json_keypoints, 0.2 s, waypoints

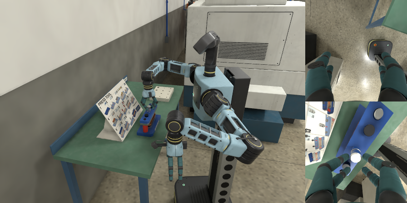R 404 -113 1027, -2 9 -100, -97 -26 0, 29, tips 18 -23 131, 19 22 131, -19 22 131, -19 -22 131. L 299 482 1080, 0 0 -100, 0 -100 0, 112, tips 19 66 131, 19 -66 131, -19 -66 131, -19 66 131. Base. Camera 379 1137 1738, 0 -88 -47, -100 1 -3
{"right": {"points": [406.4, -123.5, 1146.9, 427.3, -106.8, 1027.4, 379.8, -119.5, 1027.4], "thumb": [18.4, -23.0, 131.3], "index": [18.6, 22.3, 131.0], "middle": [-18.6, 21.7, 130.8], "ring": [-18.6, -21.6, 130.8]}, "left": {"points": [299.2, 481.6, 1200.4, 298.9, 415.7, 1080.5, 299.0, 547.4, 1080.4], "thumb": [18.6, 66.1, 131.1], "index": [18.6, -66.1, 131.0], "middle": [-18.6, -66.1, 131.0], "ring": [-18.6, 66.1, 131.0]}, "base": [0.0, 0.0, 0.000]}

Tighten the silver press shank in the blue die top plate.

{"right": {"points": [402.3, -125.8, 1146.6, 408.6, -100.0, 1027.0, 378.6, -138.9, 1027.1], "thumb": [18.4, -23.5, 131.3], "index": [18.6, 23.3, 130.8], "middle": [-18.6, 22.4, 130.8], "ring": [-18.6, -22.3, 130.8]}, "left": {"points": [299.2, 481.8, 1200.2, 299.0, 416.0, 1080.2, 299.1, 547.7, 1080.3]}, "base": [0.1, -0.2, 0.000]}
